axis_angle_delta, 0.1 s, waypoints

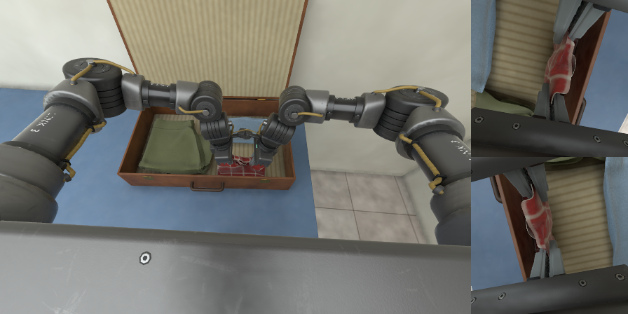R 460 -43 133, 3 27 -96, 100 2 3, 3. L 460 42 133, 4 -17 -99, -100 -1 -3, 4. Base. Head 3 60. Camera 117 3 754, 50 3 -87, 5 -100 0

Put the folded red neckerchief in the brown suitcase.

right position: 0.7 0.0 -0.9; rotation: 0.09 -0.96 -0.26 0.7; gripper: 0.0
left position: 0.8 0.0 -0.8; rotation: 0.04 -0.97 0.22 0.4; gripper: 0.5
base: 0.0 0.0 0.1
